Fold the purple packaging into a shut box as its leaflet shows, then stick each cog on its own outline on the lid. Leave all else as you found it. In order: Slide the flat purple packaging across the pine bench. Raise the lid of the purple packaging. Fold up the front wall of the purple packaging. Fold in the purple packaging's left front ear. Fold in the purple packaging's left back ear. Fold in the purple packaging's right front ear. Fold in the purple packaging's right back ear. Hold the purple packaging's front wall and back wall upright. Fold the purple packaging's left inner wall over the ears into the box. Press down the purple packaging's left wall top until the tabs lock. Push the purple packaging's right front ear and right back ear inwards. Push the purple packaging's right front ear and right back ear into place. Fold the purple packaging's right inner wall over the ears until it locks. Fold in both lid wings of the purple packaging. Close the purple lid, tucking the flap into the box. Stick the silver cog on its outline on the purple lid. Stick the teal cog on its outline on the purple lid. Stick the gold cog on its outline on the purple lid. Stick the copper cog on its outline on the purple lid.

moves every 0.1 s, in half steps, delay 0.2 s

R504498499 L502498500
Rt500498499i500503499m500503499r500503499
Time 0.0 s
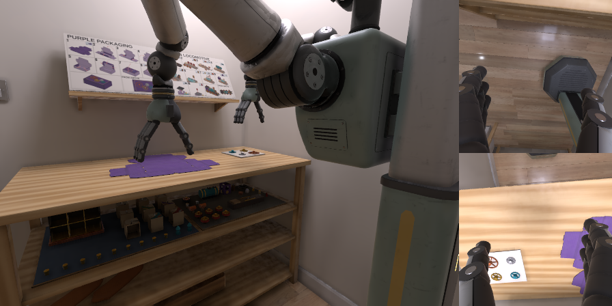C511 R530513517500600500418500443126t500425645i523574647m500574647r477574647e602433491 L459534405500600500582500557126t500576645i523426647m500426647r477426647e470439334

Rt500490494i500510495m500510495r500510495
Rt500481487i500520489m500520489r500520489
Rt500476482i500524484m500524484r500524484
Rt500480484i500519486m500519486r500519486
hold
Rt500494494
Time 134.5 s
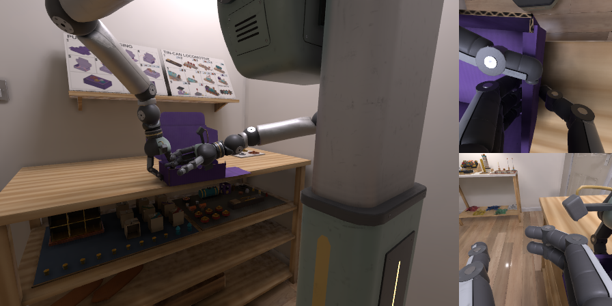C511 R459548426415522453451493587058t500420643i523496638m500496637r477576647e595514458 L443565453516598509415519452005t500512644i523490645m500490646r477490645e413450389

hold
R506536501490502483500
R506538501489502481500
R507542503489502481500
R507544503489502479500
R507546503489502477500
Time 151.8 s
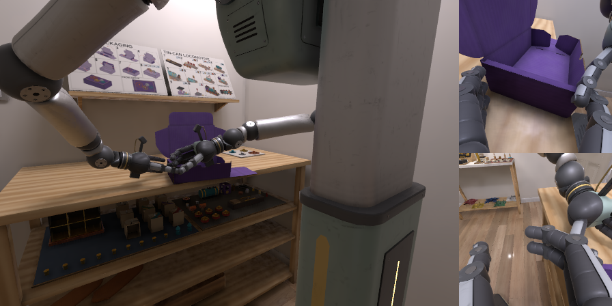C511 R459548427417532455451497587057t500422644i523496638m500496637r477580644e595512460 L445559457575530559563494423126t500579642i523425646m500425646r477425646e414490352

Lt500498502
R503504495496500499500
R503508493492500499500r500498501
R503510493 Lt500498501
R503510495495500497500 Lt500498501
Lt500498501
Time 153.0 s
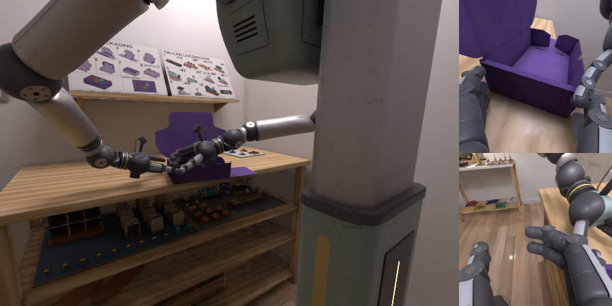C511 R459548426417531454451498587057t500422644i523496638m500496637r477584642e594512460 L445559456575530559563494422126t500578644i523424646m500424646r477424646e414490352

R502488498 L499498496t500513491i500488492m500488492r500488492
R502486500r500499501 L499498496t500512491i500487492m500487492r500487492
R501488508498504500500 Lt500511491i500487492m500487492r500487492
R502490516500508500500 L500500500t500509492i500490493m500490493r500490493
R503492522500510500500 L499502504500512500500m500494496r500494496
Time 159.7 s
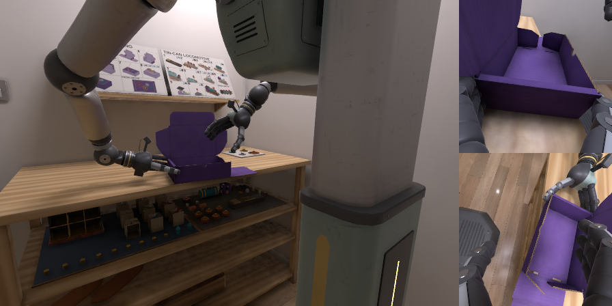C511 R499532459441576474429466562116t500432644i523566646m500566647r477567647e616480481 L448560461586530541544494410126t500583639i523422643m500422644r477422644e418485376

R561516548537454477500e479460525 Lt500493504i500499500m500508504r500510504
R557520548535450473500e470446533 Lt500496502i500497498m500506502r500507503
R556524551532448471500e462440534 Lt500488506i500502501m500510504r500512505
R554532553530444469500e454438533 Lt500476510i500512505m500515506r500518506
R548538554526442468500e442444530 Lt500474510i500513505m500515505r500518506
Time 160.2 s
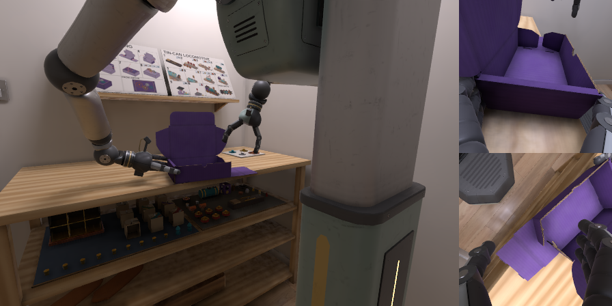C511 R517537473468594485405470513116t500432644i523566646m500566647r477567647e613468487 L448560461586530541544494410126t500586638i523420643m500422644r477422644e418485376

R537542549520450471500e441454525 Lt500474510m500517506r500519506
R525548537515462476500e442468518
R505552518508480487500e445484512 Li500509504r500519506
R484552502e447496508 Li500508503
R468538490e450504505
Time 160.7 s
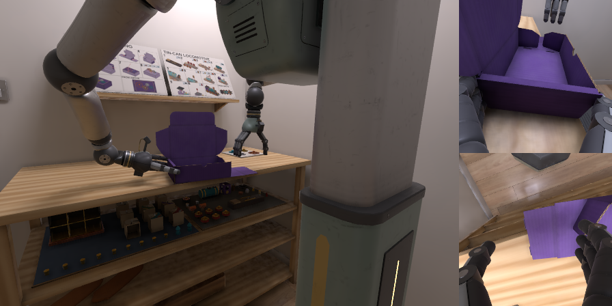C511 R529549487498600498407498463116t500432644i523566646m500566647r477566647e599455494 L448560461586530541544494410126t500585639i523424644m500423645r477423645e418485376

R459522484500500500500
R452510476 Lt500477509m500515505r500518506
R446502473
R448500473r500500499 Lt500478509i500507503m500514505r500517506
R452498475
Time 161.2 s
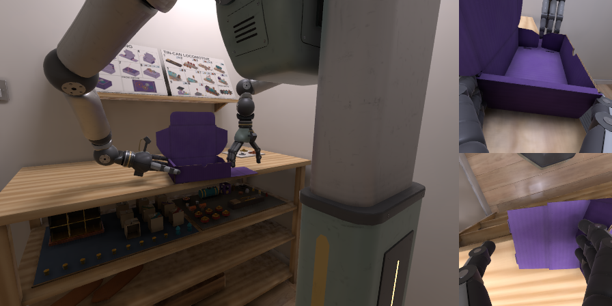C511 R520558485501600500408500461116t500432644i523566646m500566647r477566647e586456495 L448560461586530540544494410126t500585639i523424644m500423645r477423645e418485376

R458498478i500503500
R467498480
R479500483i500503499 Lt500479509m500513505r500517505
R490498483
R497498490 Lr500516505
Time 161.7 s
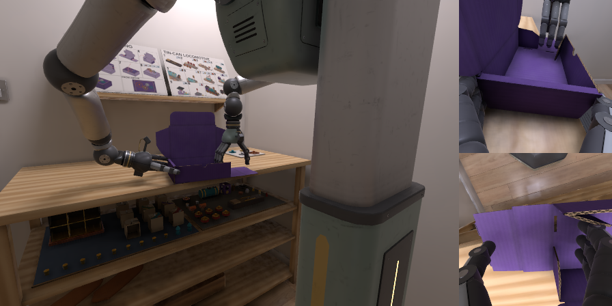C511 R507558479501600499408500461116t500432644i523566647m500566647r477566646e573458494 L448560461587530540544495410126t500585639i523423644m500423645r477423645e418485376

hold
Ri500501500
hold
hold
R503498495
R505498493i500499500
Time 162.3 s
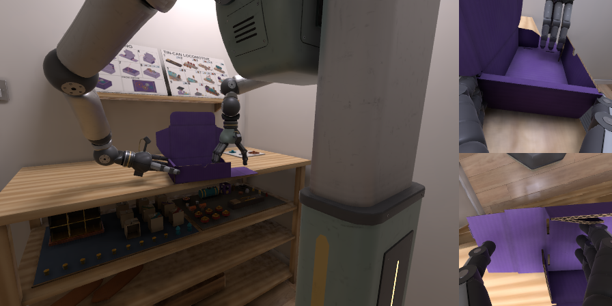C511 R506558477501600499408500461116t500433644i523567646m500566647r477566646e571459494 L448560461586530540544494410126t500585639i523424644m500423645r477423645e418485376

R507500493
R510500497500502500500
R523498507
R539498519e537488507
R554498527502500502500
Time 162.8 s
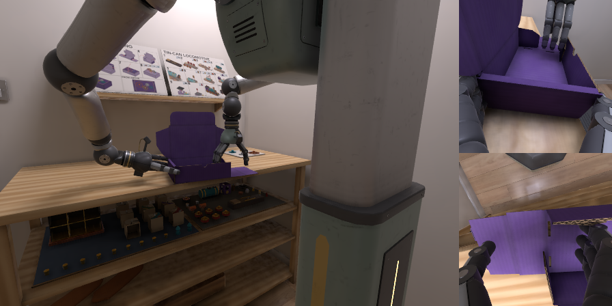C511 R507558476501600499408500462116t500432644i523567646m500566647r477566646e572459494 L448560461586530540544495410126t500585639i523424644m500423645r477423645e418485376

R559498530507500503500 Lt500478509i500508503m500512504
R550496539509500505500i500499501
R531498550511498505500
R502500554510500503500 Lt500477509i500509503m500513504r500516505
R477500552508500503500
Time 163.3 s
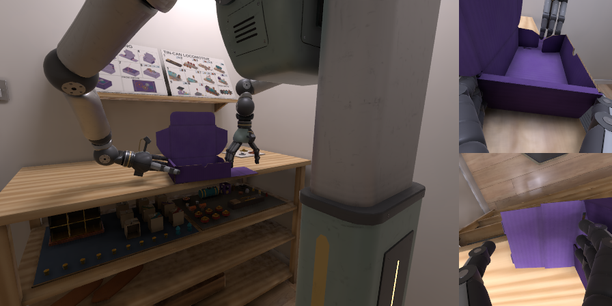C511 R520558486498600504408500462116t500432644i523566647m500566647r477566646e586456495 L448560461586530541544494410126t500585639i523424644m500423645r477423645e418485376

R465498535507500503500 Lt500470511i500516507m500518506r500522507
R460498516504500501500i500501499 Lt500479507i500510505m500512503r500511503
R455498496504500501500 Lt500490504i500506502m500508500r500506500
R453498480e447502497 Lt500501501i500500499m500501498r500499498
R454498478i500502499r500500501e445500496 Lt500507498i500496498m500497498r500496497
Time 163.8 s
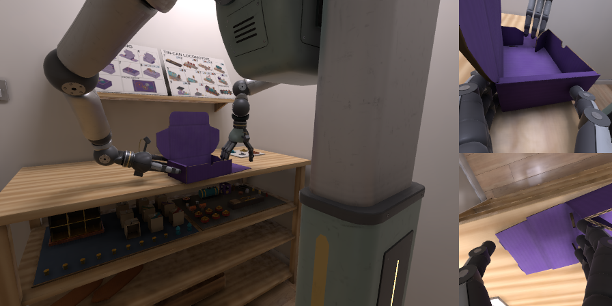C511 R513558496496599510408500461116t500432644i523564647m500566647r477566646e584456495 L448560461586530541544494410100t500559650i523438650m500441650r477442651e418485376

R459498482i500502499 Lt500511496i500489497m500485498r500485497
R470500488r500501500 Lt500514495
R481500495 Lt500514495i500490497m500487497r500487497
Lm500494498r500493498
R500498498i500500501 L502498498
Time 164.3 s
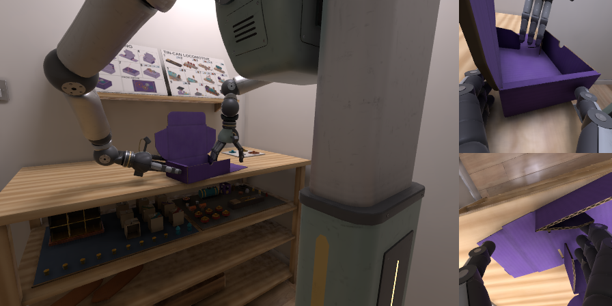C511 R502558492496599511408500462116t500432644i523567646m500566647r477566647e572457494 L448560461586530541544494410124t500570647i523429647m500429647r477429647e418485376

Ri500499501
hold
Ri500499500r500499500
hold
hold
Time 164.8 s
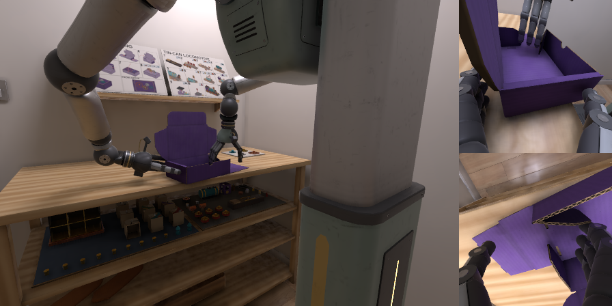C511 R501558492496599511408500462116t500432644i523566647m500566647r477567647e571457494 L448560461586530541544494410126t500578644i523424646m500425646r477424645e418485376

R500498500
R494496503 L504496499
R494496501500498502500
L502498498
R518500501
R539498507
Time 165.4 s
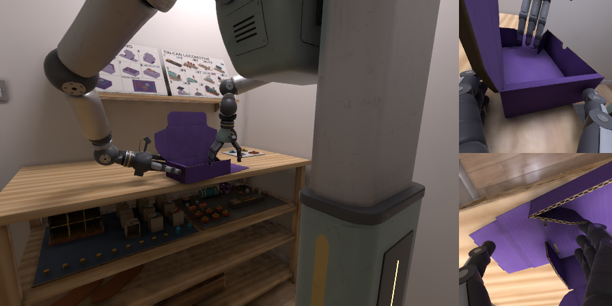C511 R500558492495599511408500461116t500432644i523566647m500566647r477566647e570457494 L448560461586530541544494410126t500578644i523424646m500425646r477424645e418485376

R557496514500500498500
R566494521498500498500
R571496518496500501500
R576496507495502505500
R584498492490506512500
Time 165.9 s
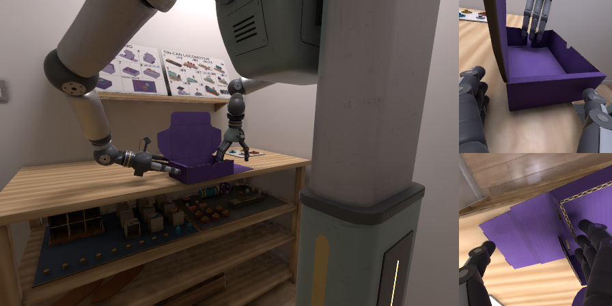C511 R511557495496599511408500461116t500432644i523566646m500566647r477566647e581456495 L448560461586530541544494410126t500578644i523424646m500425646r477424645e418485376

R592498477482510519500e630496477
R596500466479514525500e648494461
R595500460478516527500e646494445
R591504457482516527500e634490434
R585510456486516526500
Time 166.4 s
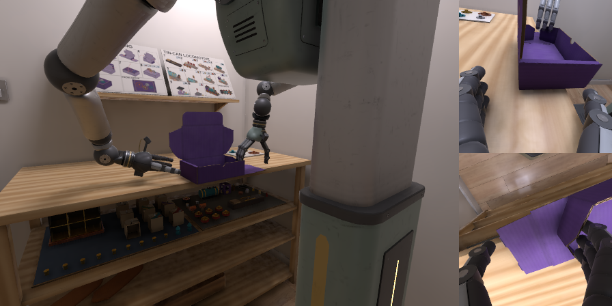C511 R534557492483598499407483468116t500432644i523566646m500566647r477566647e614454490 L448560461586530541544494410126t500578644i523424646m500425646r477424645e418485376

R577518457491516525500
R569520458495516525500
R546514471499512518500
hold
R502500498
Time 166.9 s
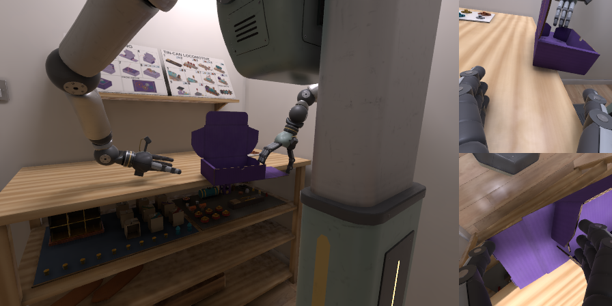C511 R556561481458591493410458485116t500432644i523566646m500566647r477566647e645451470 L449560461586530541544494410126t500578644i523424646m500425646r477424645e419485376

hold
hold
hold
R499498496
R499498496 L501496494
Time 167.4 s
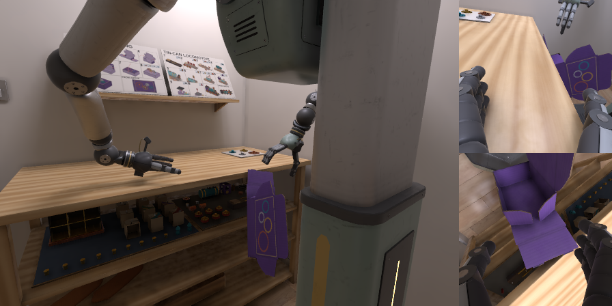C511 R558562480455589494412455487116t500432644i523566646m500566647r477566647e648450468 L448560462586530541544494410126t500578644i523424646m500425646r477424645e419485377

R497498496
hold
hold
R502498498
hold
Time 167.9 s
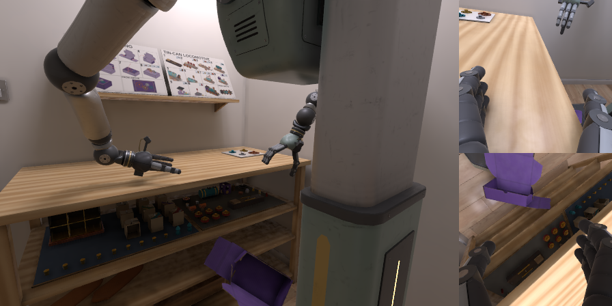C511 R558562479455589494412455487116t500432644i523566646m500566647r477566647e648450468 L448560461586530541544494410126t500578644i523424646m500425646r477424645e418485376

hold
hold
hold
hold
hold
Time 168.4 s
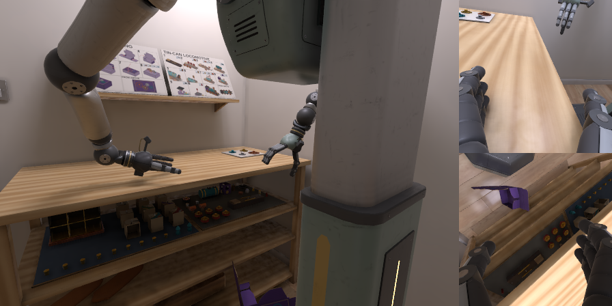C511 R558562479455589494412455487116t500432644i523566646m500566647r477566647e648450468 L449560461586530541544494410126t500578644i523424646m500425646r477424645e418485376

hold
hold
hold
hold
hold
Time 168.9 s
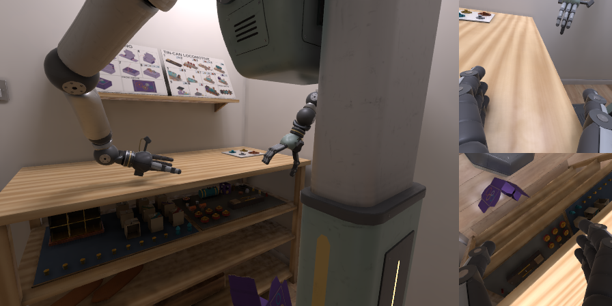C511 R558562479455589494412455487116t500432644i523566646m500566647r477566647e648450468 L449560461586530541544494410126t500578644i523424646m500425646r477424645e418485376

R508498499508484497500 L495468491t500495502i500501501m500501501r500501501
R516496502517466494500 L490440483t500492501i500504501m500504501r500505501
R521496503523456493500 L487432478t500493501i500505501m500505501
R523498503523452491500 L490440475502500502500t500495500r500504500
R525498505523446489500 L492448471506502513500t500497500i500505500m500505500r500505500
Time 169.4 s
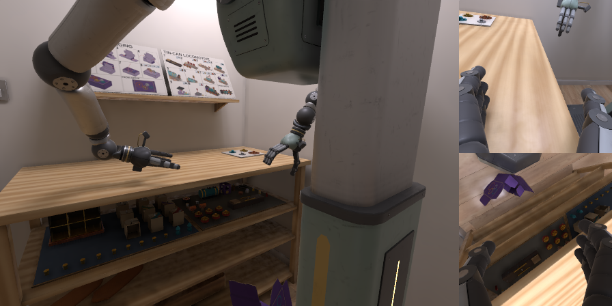C511 R560561480458591494413458474116t500432644i523566646m500566647r477566647e648450468 L447553460586530541544494411126t500574645i523425646m500426646r477425646e414482371

R525496505523444489500 L495454464512506527500i500505500m500504500r500505500
R527496504521442489500 L498456458518512542500t500495502i500503501m500503501r500503501
R529498504520440487500 L503458451524516553500t500501500i500500499m500500499r500501500
R527498504518438487500 L509460446527524561500t500500501i500501500m500501500r500501500
R527498504516438488500 L510462442528532569500t500492502i500505501m500505501r500506501
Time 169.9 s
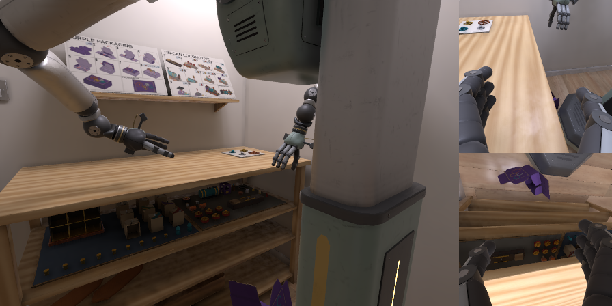C511 R567561481470595495436476427116t500432644i523566646m500566647r477566647e648449467 L445540451581543540540510409117t500568645i523433647m500433647r477433647e406473353

R529498506516438488500 L512466442524540571500t500500499i500501500m500501500r500500499
R529498506514436488500 L516468441523546574500t500498500i500502500m500502500r500501500e488442475
R527498506512438486500 L516474441520552570500t500503498i500498499m500498499r500497499e491448493
R527498506510440486500 L516480439515556566500e494460503
R525498505508444487500 L514486443510558557500
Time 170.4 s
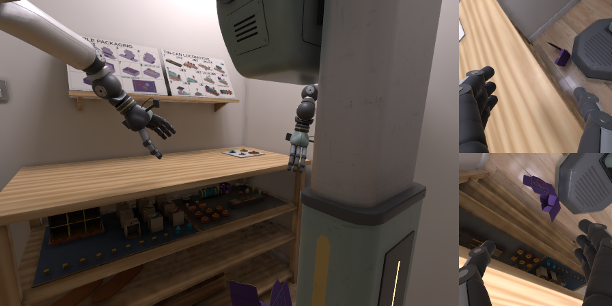C511 R575561483484599497487495401116t500432644i523566646m500566647r477566647e647449468 L447531436552578534491545411112t500566646i523436647m500436647r477436647e401457339

R523498503506446487500 L513490450505558548500
R521498503504450487500 L513496452503558538500
R519498503503458490500e490498512 L513502452500560530500
R510498503501476494500e493496509 L513506452500562528500
R504498499500492498500e497498505 L512508454500566526500
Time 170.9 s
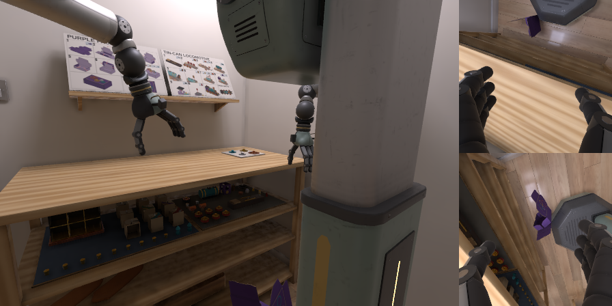C511 R582561485497600500540501408116t500432644i523566646m500566647r477566647e645450470 L450528421523595523427532440115t500567645i523434646m500434647r477434646e400449341

L513510452497568523500e500482526
L516510453497568519500e500470530
L514512456496568517500e500468530
L514514454494570515500e503468534
L514514456494566513500e503466536
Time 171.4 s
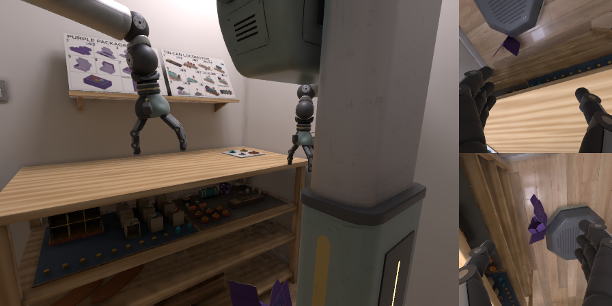C511 R583561485500600500550500413116t500432644i523566646m500566647r477566647e644449471 L454531409510599512401511496116t500567645i523434646m500434647r477434646e399445347

L512514460493562511500e506470540
L511510462493558509500
L509508466493550509500
L507506477495530505500
hold
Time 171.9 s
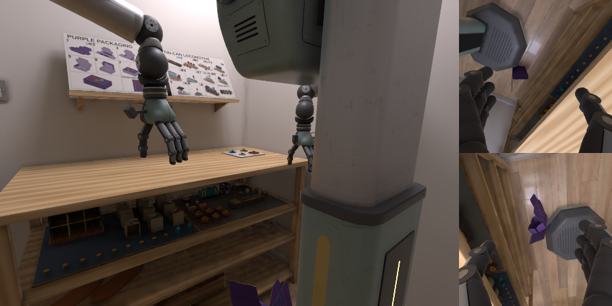C511 R583561485500600499550500413116t500432644i523566646m500566647r477566647e644449471 L457535398502600502416501554116t500567645i523434646m500434647r477434646e400438355

hold
hold
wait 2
L500500500
hold
L500500498
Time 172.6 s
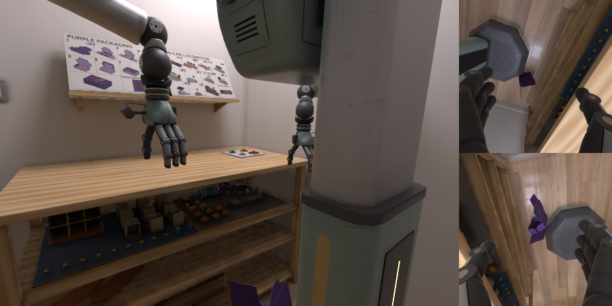C511 R583561485500600499550500413116t500432644i523566646m500566647r477566647e644449471 L458536395500600500424500565116t500567645i523434646m500434647r477434646e401438358

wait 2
R500500498 L500502498
R500506498e498506502 L500508498e500506502
R500514498e498516502 L500516498e500514502
R500522498e498526502 L500524498e500524500
R500530498e500534500 L500530498e500532500
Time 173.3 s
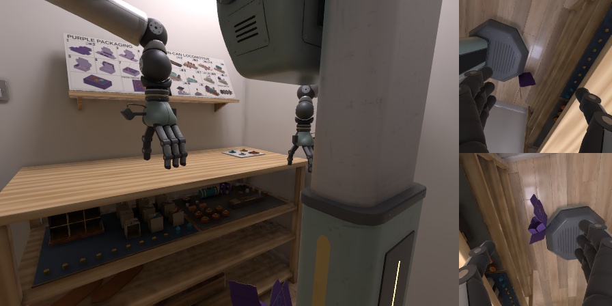C511 R583562485500600499549500413116t500432644i523566646m500566647r477566647e644450471 L457537395500600500424500564116t500567645i523434646m500434647r477434646e401439358

R500536498e498534502 L500536498e500536500
R502540498e495532505 L500540498e500538502
R500534500e497530505 L502534498e500534502
R500530498e498532502 L502530498e500532500
R500530498e500536500 L500532498e500534500
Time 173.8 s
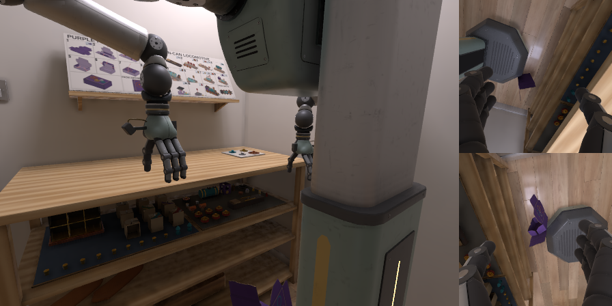C511 R583571485500600499549500413116t500432644i523566646m500566647r477566647e644458472 L457546395500600500423500564116t500567645i523434646m500434647r477434646e401448358

R502532498e500534500 L499532496e502534498
R502532498e498532502 L499532496e500532500
R500532498e498534502 L500532498e500534502
R498532498e498536502 L500532500e500534502
R500532498e498536502 L502534498e500536502
